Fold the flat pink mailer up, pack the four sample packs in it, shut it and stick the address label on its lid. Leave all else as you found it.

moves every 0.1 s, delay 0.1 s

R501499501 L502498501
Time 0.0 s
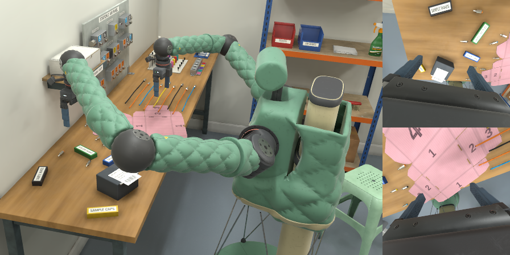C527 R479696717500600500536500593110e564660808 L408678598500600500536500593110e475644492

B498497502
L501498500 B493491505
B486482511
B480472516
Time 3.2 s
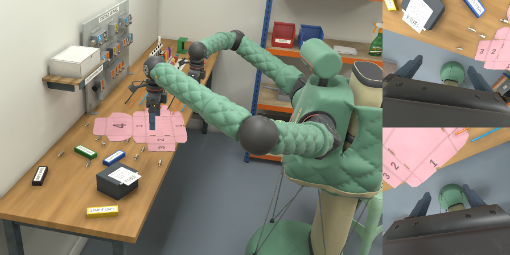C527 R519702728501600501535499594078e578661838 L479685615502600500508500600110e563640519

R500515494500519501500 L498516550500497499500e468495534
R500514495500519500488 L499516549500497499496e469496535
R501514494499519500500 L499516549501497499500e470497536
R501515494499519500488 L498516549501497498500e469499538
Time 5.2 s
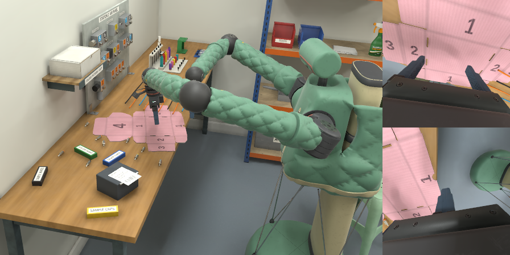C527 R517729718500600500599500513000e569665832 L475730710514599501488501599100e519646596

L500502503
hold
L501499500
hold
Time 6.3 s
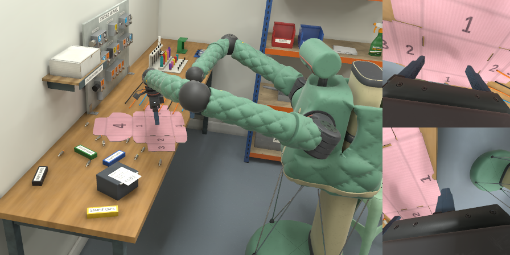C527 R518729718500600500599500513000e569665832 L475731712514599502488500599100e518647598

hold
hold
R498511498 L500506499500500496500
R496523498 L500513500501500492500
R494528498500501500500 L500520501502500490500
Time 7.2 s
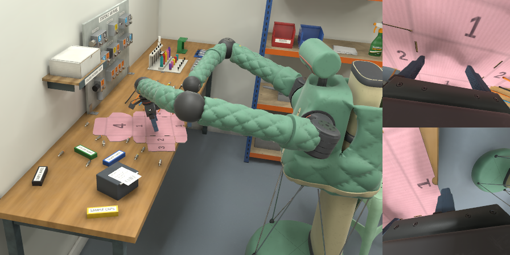C527 R515741718501600500599499512000e567671831 L474741712530595503489500599100e514659600

R501498499 L503508499
L502508499
L503508499500500499500
hold
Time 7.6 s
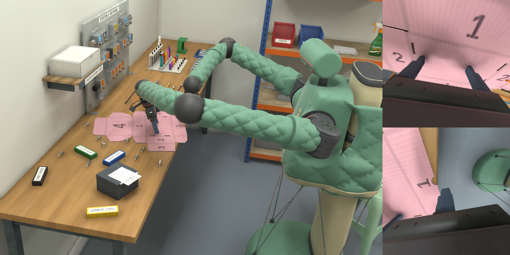C527 R515740718500600500599500512000e567671831 L475743713530595503488500599100e514660600

hold
hold
R499503498
R497508498500499500500
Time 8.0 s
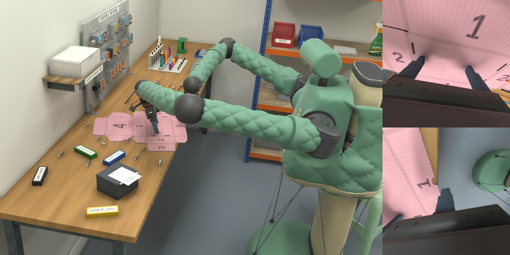C527 R515741718500600500599500512000e567671831 L475743713530595503488500599100e514661600

R498509498
R498505499
R496501499
R494499498500500501500
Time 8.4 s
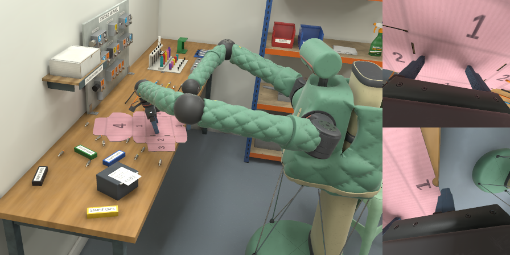C527 R514744717500600500599500513000e566673831 L475743713530595503488500599100e514661600

R495495498500500504500
R496491498499500508500
R496487499498500514500 L503509499
R495484499498500518500
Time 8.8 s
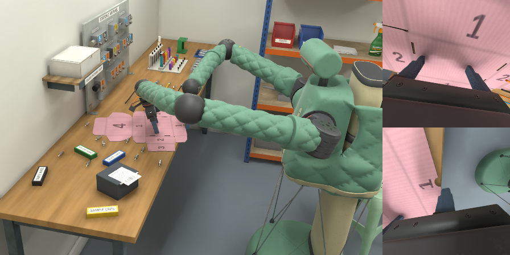C527 R513743717495600500599505513000e566673831 L475743713530595503488500599100e514661600

R493482498497500519500
R489482497497500520500e509498508
R484484497497500520500e507499506
R478487496497500520500e504503504
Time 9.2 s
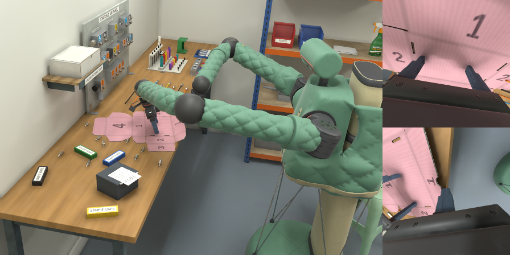C527 R510737717469595496594532512000e571671835 L475743713530595503488500599100e514661600

R472492495497500520500
R469497494497500520500
R470500495497500520500
R470504495497500520500
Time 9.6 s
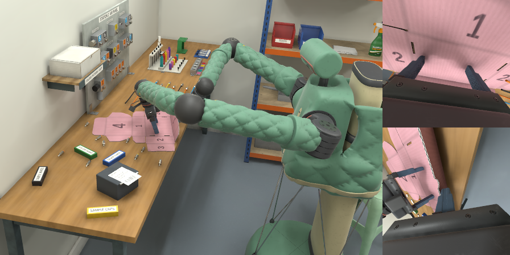C527 R499733715443582493581558510000e572673836 L475743713530595503488500599100e513661600

R471507495497500519500e494522498
R473509495498500517500 Le498506505
R479509496499500512500
R485508497499500507500
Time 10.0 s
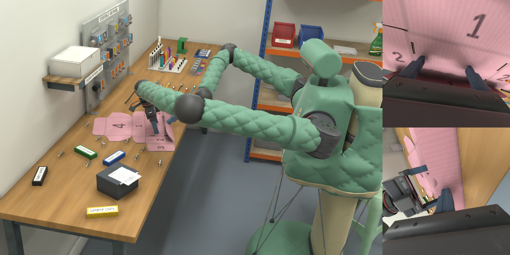C527 R487737714423563491562578508000e570681836 L475743713530595504488500599100e514660600

R488507498499500504500
R491505499
R499497501500500497500
R508488505501500493500
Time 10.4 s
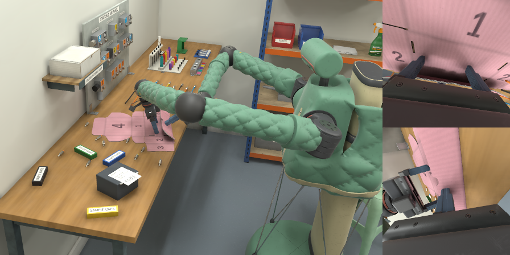C527 R485737714419558490557582507000e570684836 L475743712529596503488500599100e514660601

R521486511500498490500
R530489518499497487500
R533494522498495484500e532487524
R529499524497494484500
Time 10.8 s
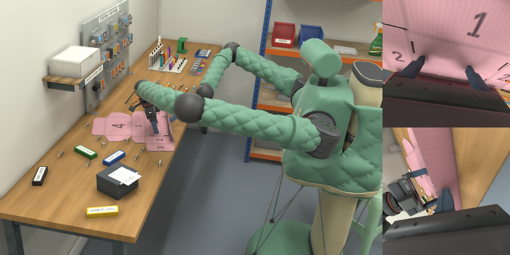C527 R493733718429569487569572509000e577678841 L475743712530595503488500599100e514660601

R519502527496492484500
R508503531495491485500
R502504534494490486500
R500504534493490487500
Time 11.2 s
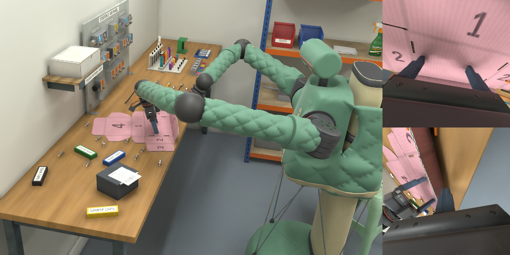C527 R501735730449583476582555513000e593677851 L475743713530595503488500599100e514660600

R500504533493490487500e522506512
R500504533494490487500e517506509
R498504530494489488500
R496505528493489489500
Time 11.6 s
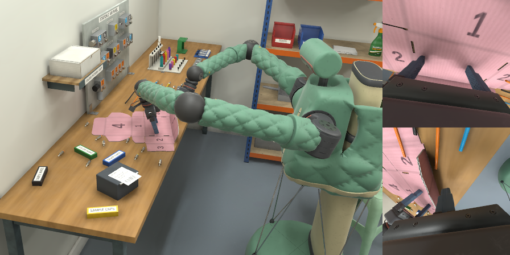C527 R501737746471587460589540522000e605680858 L475743713530595503488500599100e514660600

R496504521494492491500
R497504514496494494500
R498502506498496497500
R500500502499498499500
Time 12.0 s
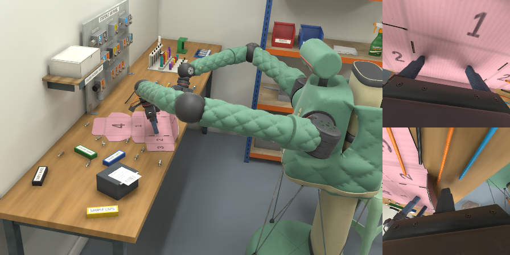C527 R500739756488586450590530530000e607684859 L475743713530595503488500599100e514660600

hold
hold
hold
R485498504501494504500
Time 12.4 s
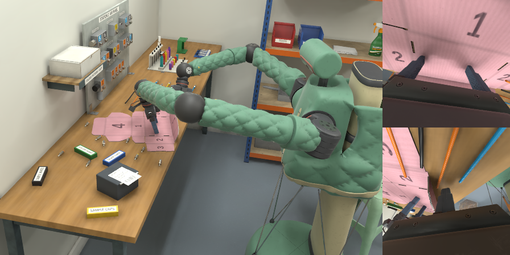C527 R500740757490585449590530532000e607685859 L475743713530595503488500599100e514660600

R469497508502488507500
R465495500502485506500e467501484
R468493489502484505500e462498480
R474493480502482504500e460497477
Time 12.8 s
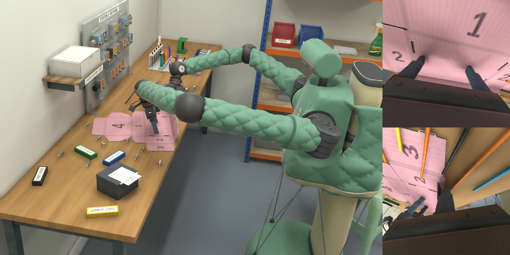C527 R489739758491585449582535545000e599685856 L475743712530595503488500599100e514660600

R482495475502483504500
R491497471501484504500
R499500468501483504500
R507503471500483505500
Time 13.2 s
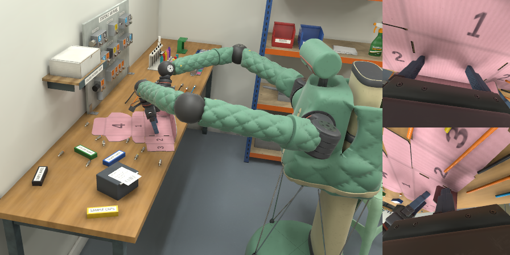C527 R480737749500586450565538566000e585684847 L475743712530595503488500599100e514660600

R513506475500483505500
R516507481499484507500
R516505487499485508500e498507499
R511503494499486508500e498506499
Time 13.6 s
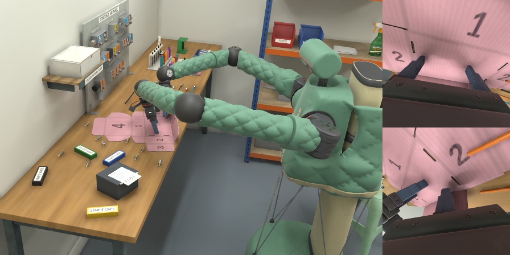C527 R484740738506587450542543580000e580687844 L475743712530595503488500599100e514660600

R506502497499486508500e497507498
R503501499499486508500e497509498
R500500500499486507500 L504509499500500500500
R487496506499486507500 L504509499499500504500
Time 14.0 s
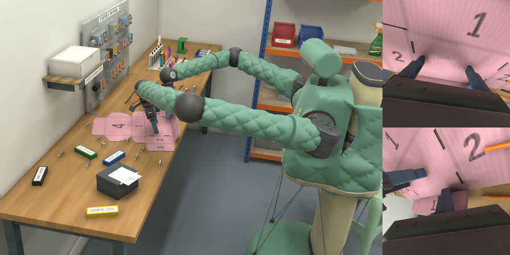C527 R487741736505587451518548586000e581688845 L475743712530595503488500599100e514660600

R473491512500487508500e484501488 L503509499499500508500
R467490517505489507500e480494484 L503510499498500511500
R468492519510492506500e480489483 L502510499498500512500
R468496521513495505500 L501510499498500511500
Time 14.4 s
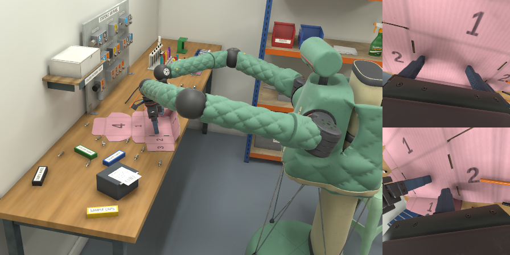C527 R478738741505588453496547588000e576687842 L475743713518598502488500599100e515655600

R466497522515497506500 L501510499499500510500
R468502521516499506500 L501510499499500507500
R468504520516501506500 L501509499499500505500
R469504520516501506500
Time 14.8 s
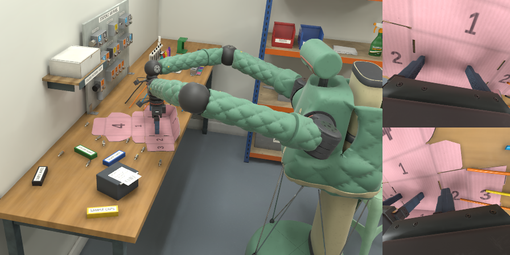C527 R464738751501596473488527596000e569682835 L475744713502600500488500599100e517649600

R471503519515501506500e482491481 L501509499
R479501514512501505500e485493484
R487500508508501503500e488496487
R492500505505501502500
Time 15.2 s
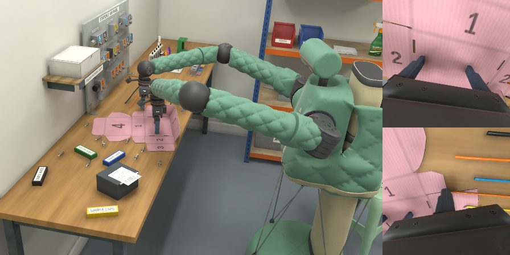C527 R451740759493600494487506599000e563678829 L475744713500600500488500599100e517648600

R495500503
R498500501501500501500
R499499500501500501500
hold
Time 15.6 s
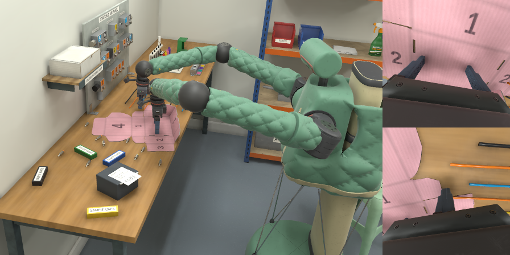C527 R449740761492600498488501599000e562677828 L475744713500600500488500599100e517648600

hold
hold
R500504499501499496500
R499509499501499493500
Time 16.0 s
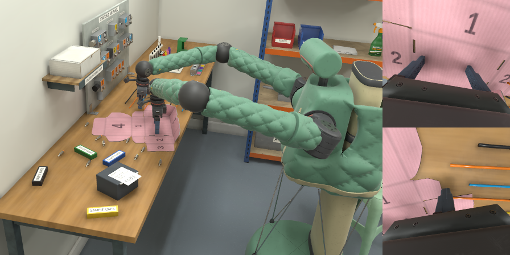C527 R449741761492600499488500599000e562677827 L475744713500600500488500599100e517648600

R500509498501499494500
R501506498501500496500
R502502496
R502499494
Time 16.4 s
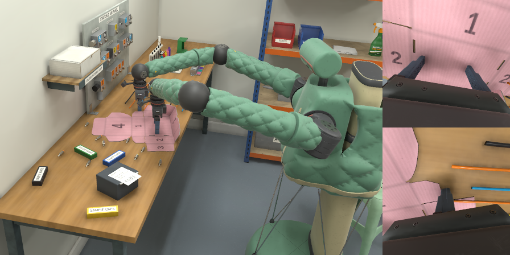C527 R448745761500600500487500599000e558678824 L475744713500600500488500599100e517648600

R501495495
R501491495500499502500
R501488495498499508500
R501487494497500514500
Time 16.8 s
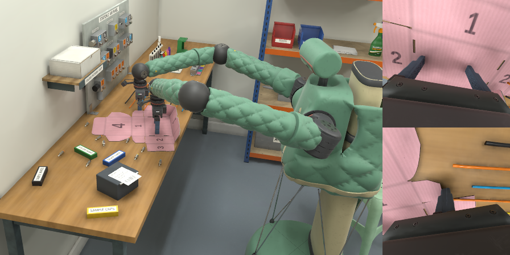C527 R448743760497600501487499599000e558677824 L475744713500600500488500599100e517648600

R502487493494500517500
R502486492490499516500
R503487490486499509500
R503487488483498501500e507513508
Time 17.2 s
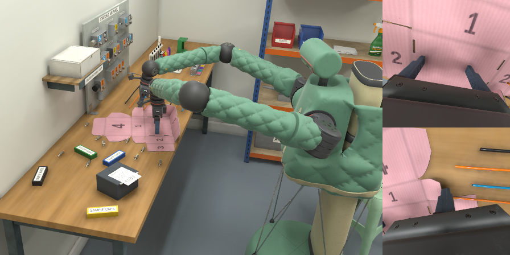C527 R448737758475596490486506599000e567678833 L475744713500600500488500599099e517648600

R503488485483497494500e496512498
R503488482484496490500
R503493479485496489500
R504497477485497489500
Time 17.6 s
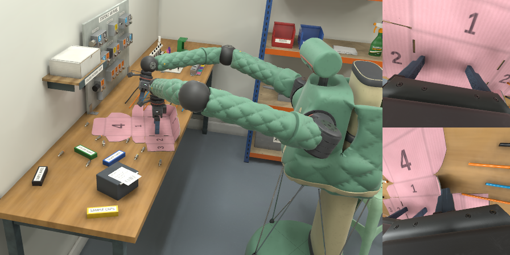C527 R449732752484593466484531594000e568682834 L475744713500600500488500599099e517648600

R505502475485497489500
R505505473486497489500
R505511472489497489500
R504514475492498491500
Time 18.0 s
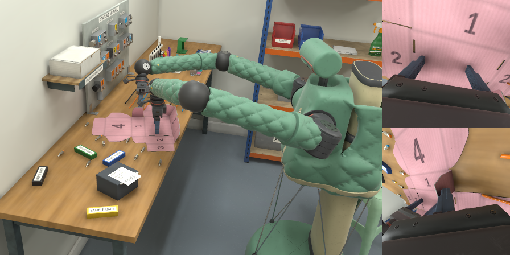C527 R451734741501584446487553584000e563690830 L475744713500600500488500599099e517648600

R503514480495499495500e487512486
R503512485e491508490
R502509490
R502508495 L501509499
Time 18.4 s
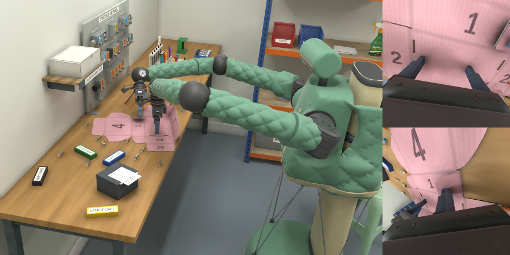C527 R452740734507581441490559580000e559694826 L475744713500600500488500599099e517648600

R501506498
R501501500
R500491505500501503500
R499480512500502506510
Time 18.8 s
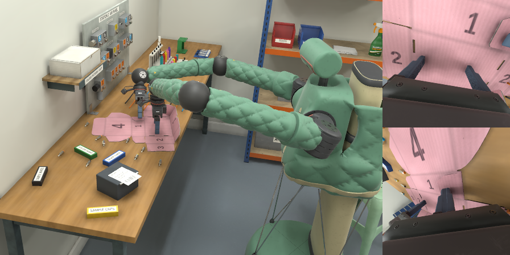C527 R452741733507581441489559580000e559695826 L475744713500600500488500599099e517648600

R498470523503503509506
R499466528507503512520
R507467519511503511500e513474512
R515471507514503509520
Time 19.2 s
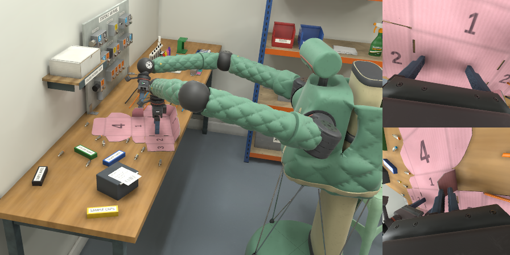C527 R452729743492584447485551584019e566690833 L475744713500600500488500599099e517648600

R515477500513503507500
R511485498509502504500
R507491499506501502500
R503495500503500501500
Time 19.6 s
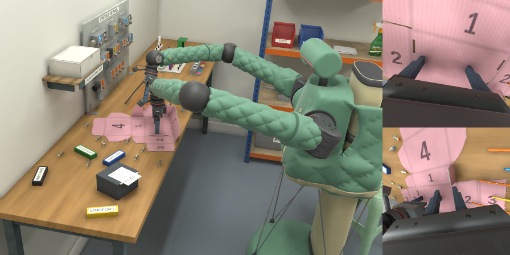C527 R457721744483591462484535592029e570679836 L475744713500600500488500599099e517648600

hold
hold
hold
R507498494504501501505 L496496496502500501475
R513498490509501502513 L493482492504500501460e502500489
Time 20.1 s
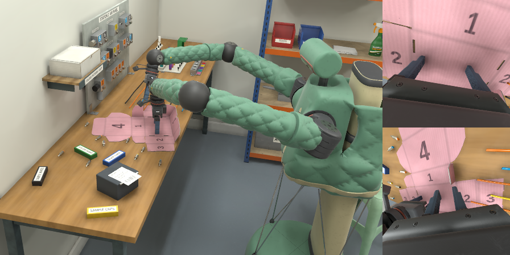C527 R457720744482591464484534593029e571678836 L475744713500600500488500599099e517648600

R518497485514502504500 L493464487508500502460e506494477
R522497482516503504525 L500452483510500503460e509491468
R523502480517502504500 L515455480511500503460e512492459
R521513479516502504517 L529463479512500504462e516493453
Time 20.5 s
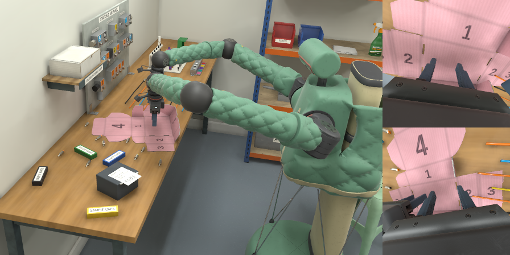C527 R464720739478596481486516598055e570671834 L472731708498600510488490599038e521644589

R514530480510502502500 L538477479512500506500e518496451
R506542482503501500507 L543489481511499507500e518499455
R503543486 L547497482510499507500e518500457
R502533490 L549503482509500508500e518502461
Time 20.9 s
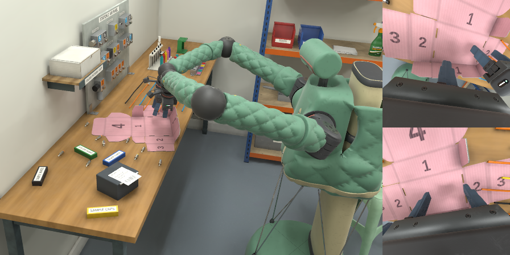C527 R470732730474597497488500599080e565670829 L487720699489596527489472595000e530639566

R501522494 L549506482509500508500e517504464
R500514498 L544512483509499507500e514509469
R498507500 L525526488508499506500e503520480
R497503501 L502540495506500504500e490531492
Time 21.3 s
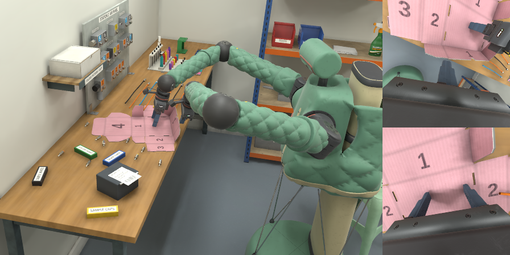C527 R470743727474597497488500599080e562675827 L507723691478589540492457590000e538638549

R494503502 L490541499504500502500e486531499
R493503503 L490531500502500501500e489523502
R495503502 L495516500e493514502
R497504502 Le496507502
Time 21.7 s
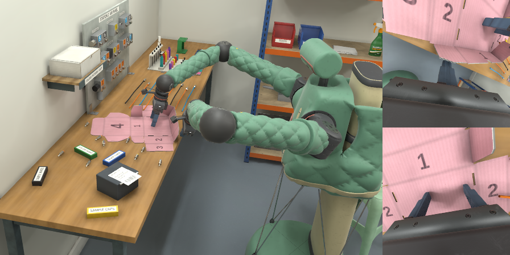C527 R468743728475597497488500599079e561675827 L506740689474585546494451587000e535649547

R498506501
R500508500
L500499500501500500500
hold
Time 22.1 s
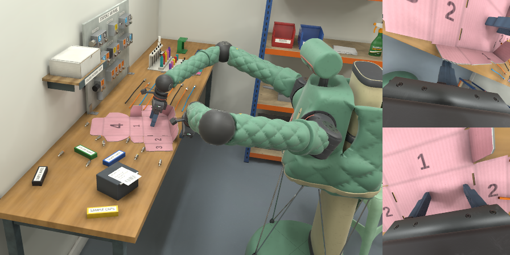C527 R467743728474597497488500599079e561675826 L506741689474585546494451587000e535650547

hold
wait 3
L501499501
L501499502
hold
